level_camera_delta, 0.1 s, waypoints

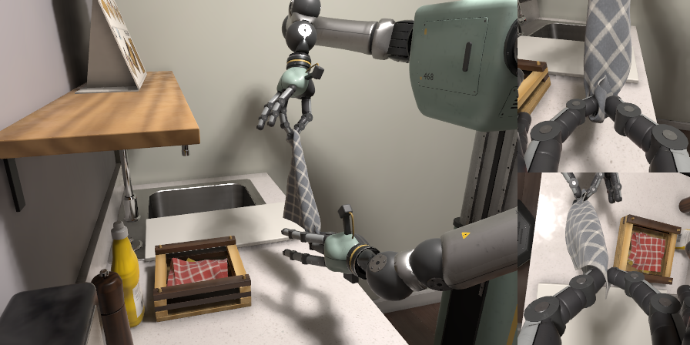R 80 201 872, -10 89 -45, -84 -32 -43, 0, tips 0 -7 146, 23 78 145, 0 9 148, -23 78 145. L 130 407 722, -33 22 92, 94 2 34, 0, tips 0 9 145, 23 -77 146, 0 -8 149, -23 -77 145. Base. Camera 1465, 0 33 94, 100 1 0

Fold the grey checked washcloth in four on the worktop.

R501500500501500501500t500530480i500500500m500456467r500500500 L500502502501499499500t500485493i500500500m500526486r500500500 B499500500
